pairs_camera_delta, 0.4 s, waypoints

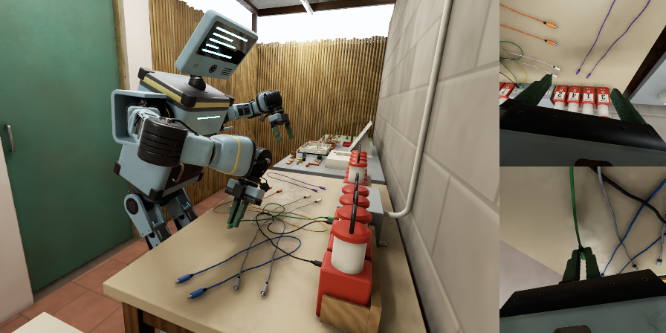R -49 169 795, -35 93 -7, 82 27 -51, 11. L 176 -142 1296, 31 95 -2, 61 -18 77, 110. Base. Camera 413, 3 -97 -25

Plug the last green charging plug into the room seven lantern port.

R: position x=+54 y=-32 z=-15 rotation rx=+0.4 ry=-20.6 rz=-6.4 grip=-11 | L: position x=+0 y=+0 z=+0 | base forward=+0 left=+0 turn_left=+0.0
